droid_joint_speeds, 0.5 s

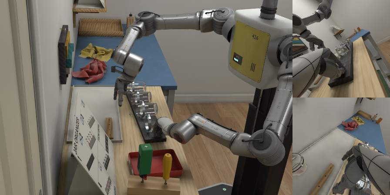R joints 66 55 -73 93 -119 97 -21, 610 -287 134, 25 15 -96, -21 -96 -20, 62, tips 10 -3 134, 17 104 136, 7 47 80, -11 44 71. L joints 39 35 -74 108 70 -19 -26, 472 -85 32, 3 -48 -88, -5 88 -48, 0, tips 20 -55 131, 24 -63 137, 6 -48 131, -11 -55 131. Torso joints 817. Camera 1207 1177 968, -41 -79 -46, -90 43 6

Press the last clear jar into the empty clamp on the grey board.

[0.09, -0.26, -0.17, -0.02, -0.53, 0.16, 0.62, 0.40, 0.000, 0.000, 0.000, 0.000, 0.000, 0.000, 0.000, 0.000, 0.000, 0.000, 0.000, 0.000, 0.00, 0.00, 0.00, 0.00, 0.00, 0.00, 0.00, 1.00, 0.000, 0.000, 0.000, 0.000, 0.000, 0.000, 0.000, 0.000, 0.000, 0.000, 0.000, 0.000, -0.001]
